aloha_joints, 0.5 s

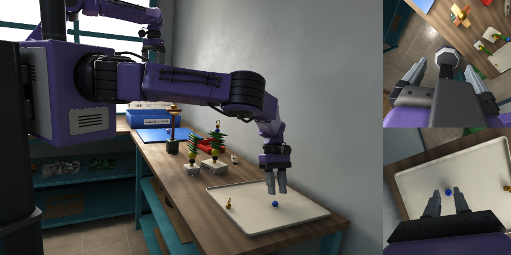R joints 89 66 66 75 -68 -100 -9, 476 -548 62, -23 -29 -93, -78 62 0, 33. L joints 153 3 31 72 17 -104 61, 523 92 444, 0 0 -100, 0 -100 0, 94. Torso joints 764. Base. Camera -279 -709 426, 80 56 -23, 58 -81 6
[2.673, 0.049, 0.543, 1.255, 0.294, -1.815, 1.066, 1.00, 1.559, 1.145, 1.156, 1.302, -1.187, -1.738, -0.160, 0.35, 0.764, 0.000, 0.000, 0.000]

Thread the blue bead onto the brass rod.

[2.673, 0.049, 0.543, 1.255, 0.294, -1.815, 1.066, 1.00, 1.486, 1.090, 1.126, 1.233, -1.219, -1.615, -0.205, 0.35, 0.764, 0.000, 0.000, 0.000]
